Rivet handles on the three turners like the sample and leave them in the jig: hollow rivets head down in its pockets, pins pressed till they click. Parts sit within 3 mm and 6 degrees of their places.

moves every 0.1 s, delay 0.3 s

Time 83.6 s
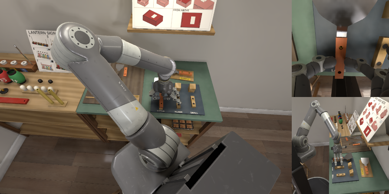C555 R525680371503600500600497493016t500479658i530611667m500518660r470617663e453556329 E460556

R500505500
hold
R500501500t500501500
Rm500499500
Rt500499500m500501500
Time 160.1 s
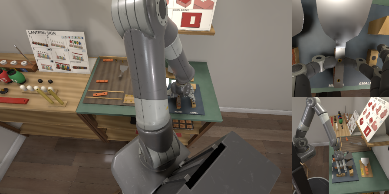C555 R554682377514597517599486494014t500479658i530595677m500517660r470594676e497535330 E460556

hold
Rt500506497m500490495
Rt500502499m500497498
Rt500499500m500501500
Rt500498500m500502500
Rt500496500m500504500
Rt500495500i500502499m500506500r500502499
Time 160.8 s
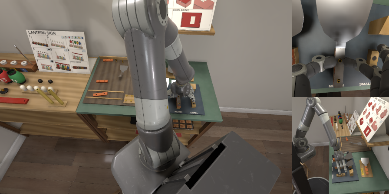C555 R554682377514597517599486494014t500479658i530595677m500517660r470594676e497535330 E460556

Ri500516491r500514493
Rt500498500i500519489r500517491
Ri500519488r500520488
Ri500515489r500515490
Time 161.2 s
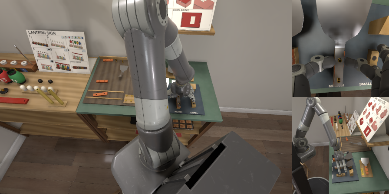C555 R554682377514597517599486494024t500475658i530598675m500522660r470598674e497535330 E460556

Ri500512491r500512491
Rr500508493
R500497500t500501500i500504496m500499500r500506495
R500491500500499500500t500505498i500499500m500493497r500501499
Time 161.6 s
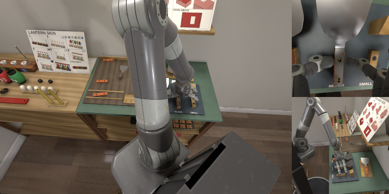C555 R554682377514597517599486494026t500474658i530618662m500523660r470618663e497535330 E460556

R499487500500498500500t500503500i500501499m500497500r500502499
R496488500499494500500t500506498i500502498m500491496r500498502
R490491501498490500500t500500501i500505495m500501501r500501499
R477494502498488500500i500505496m500502501
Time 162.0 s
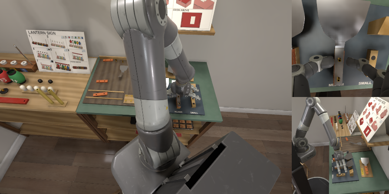C555 R554679377514597517599486494020t500476657i530620661m500520659r470624658e496533327 E460556

R465497502499487501500
R456498503499487500500t500499500
R451499504498486500500i500501499
R449500504498485500500
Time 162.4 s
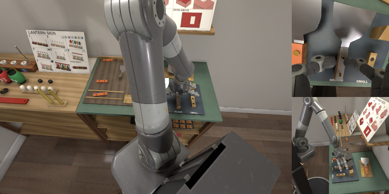C555 R547676377511598517599487510018t500478658i530622659m500519659r470624657e494531321 E460556

R450500503498483500500
R450500503498482501500
R449500504498483501500
R450500504498483500500
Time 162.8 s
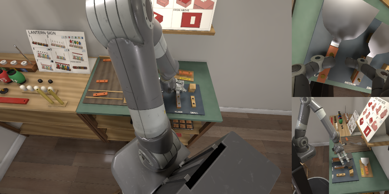C555 R526675379508598517594487532020t500477658i530625657m500520660r470625657e487530315 E460556

R450500504499482500500
R450500504499482500500
R450500503498482500500
R449500504498483500500
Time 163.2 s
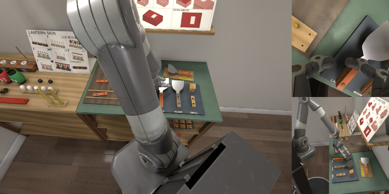C555 R503676381504599516582488557020t500477658i530625657m500520660r470625657e481530311 E460556

R450499504499483500500
R450499504499482499500
R449500504498482499500
R449500504499483499500
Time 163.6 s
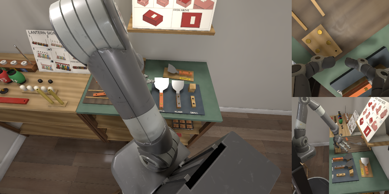C555 R478676383501599514560488579020t500477658i530624657m500520660r470625657e474532309 E460556

R450500504499483499500
R450499503499482500500e482510500
R450500504499482500500
R450500504499484499500
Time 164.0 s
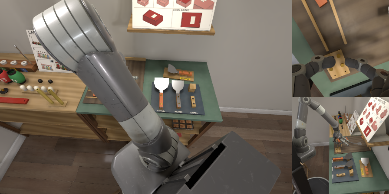C555 R458676384500599512540489591020t500477658i530624657m500520660r470625657e466536308 E460556

R450501504500486499500
R453503504500486499500
R459505503500485499500
R472510502500485500500
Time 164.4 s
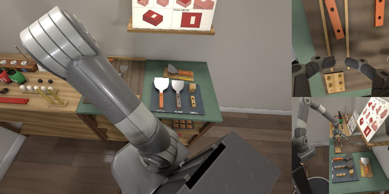C555 R436675386499599510515490598020t500477658i530624657m500520660r470625657e457541309 E460556

R486514501500487500500
R496514501500492500500
R499512501500496500500
R500507500
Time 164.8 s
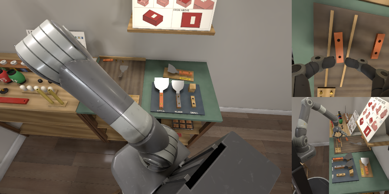C555 R420679387499600509492490599020t500477658i530624657m500520660r470625657e452547312 E460556

R501503500
hold
hold
R500506500
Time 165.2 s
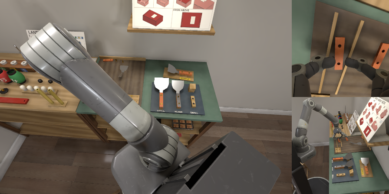C555 R420683387499600509487491599020t500477658i530624657m500520660r470625657e451548314 E460556

R501512501
R501514501
R500511500
R500506500
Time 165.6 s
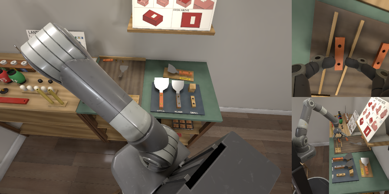C555 R420686387499600509487491599020t500477658i530624657m500520660r470625657e450550315 E460556

R500503500
Rt500499502
Rt500504501m500495500
hold
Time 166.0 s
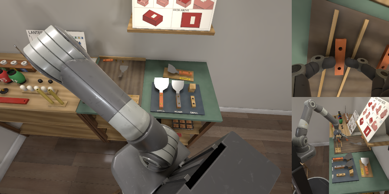C555 R420689387499600509487491599019t500478656i530624657m500520660r470625657e449551316 E460556

hold
Rt500499501i500499501m500498499r500499501
Rt500499500i500495504m500497498r500495505
Ri500494505r500493506
Rt500501500i500493505m500497498r500493506
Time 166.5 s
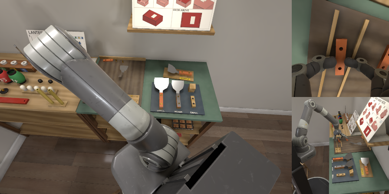C555 R420689387499600509487491599015t500480657i530624657m500519661r470625657e449551316 E460556

Ri500493506r500495504
Ri500493505r500495504
hold
Ri500499501
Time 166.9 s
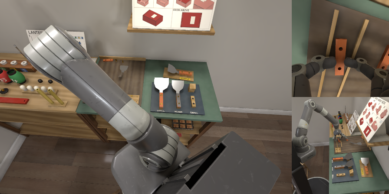C555 R420689387499600509487491599016t500479656i530618663m500518660r470618663e449551316 E460556

R500498500t500501501i500498501
R500491500501501500500
R501480500501505500500i500500499
R501470500500510500500t500502499i500499500
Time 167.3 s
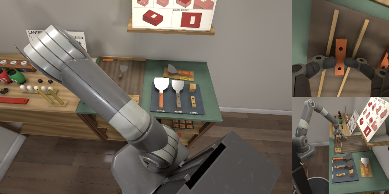C555 R420689387499600509487491599016t500479657i530614666m500518660r470614666e449551316 E460556

R507469499499514500500
R518475498499517500500
R531483497499517500500
R543490496499517500500
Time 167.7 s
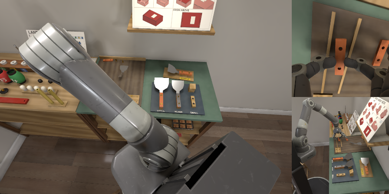C555 R420679387499600510497490600016t500479658i530611667m500518660r470614666e452546311 E460556

R551495496499517499500
R554498496499518499500
R554500495500518500500
R554500495500518500500e513492498
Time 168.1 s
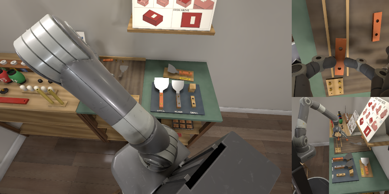C555 R436672386501600508524492597016t500479658i530610668m500518660r470614666e459540307 E460556

R554500495499518499500
R552500495499518499500
R553500495499519500500
R554500495500519500500
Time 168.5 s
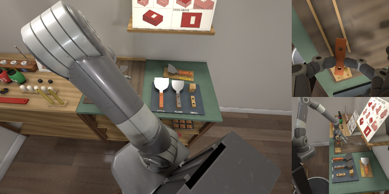C555 R460672383503600507550492586016t500479658i530610668m500518660r470614666e466535307 E460556

R554501496500519499500
R553500496499518499500
R553500495499518500500m500498500
R553500495500519500500
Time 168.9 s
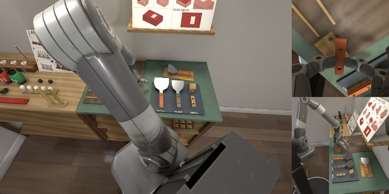C555 R483672381504600505573493569016t500479658i530610668m500518660r470614666e472533309 E460556

R553500495500519500500
R553500496500518500500
R554500495499518499500
R554500495499518499500
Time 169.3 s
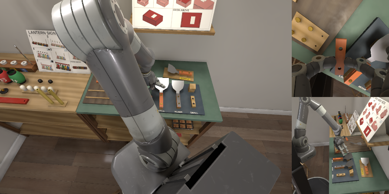C555 R507672379505600503589494545015t500479657i530610668m500518660r470614666e478532314 E460556

R552500495500517500500t500501500i500501500m500497499
R551501496500514500500t500502501i500515489m500497500r500511491
R539501497500510499500t500504501m500496500
R517501499500505499500t500504501m500496501
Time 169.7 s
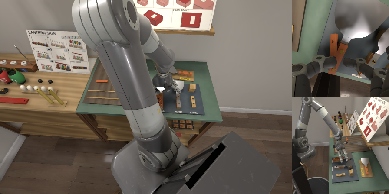C555 R531672376505600501598495519012t500480657i530610668m500516660r470614666e485533322 E460556

Rt500504500m500496500
R499500500t500504500m500495500
R500500500t500504500m500495500
R500498500500501500500t500494500m500508500
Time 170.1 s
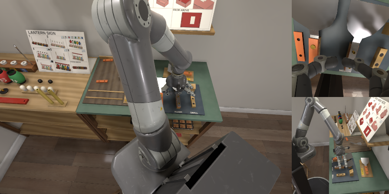C555 R544673375505600500600495506005t500484658i530624657m500512660r470624658e487535327 E460556

R500493500501504500500t500485501m500518500
R499490500501508500500t500477501m500526500
R497492499502512501500t500478507m500528513
R494495500503516501500t500473517m500527518
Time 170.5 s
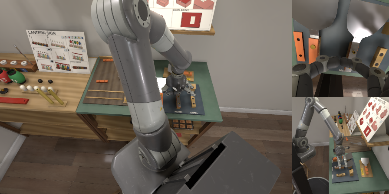C555 R544672375505600500600495505005t500484658i530625657m500512660r470624657e487534326 E460556

R490497499503518500500t500474515m500528514
R486497499502518499500t500471510m500524506
R482498499503517499500
R480500498503517500500
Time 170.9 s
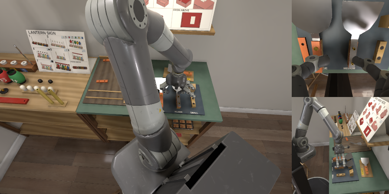C555 R541669375505600503598496480076t500451672i530625657m500551677r470624657e483534322 E460556

R481500498502517500500
R482500499502517499500
R483501499503518499500
R484500499503518499500
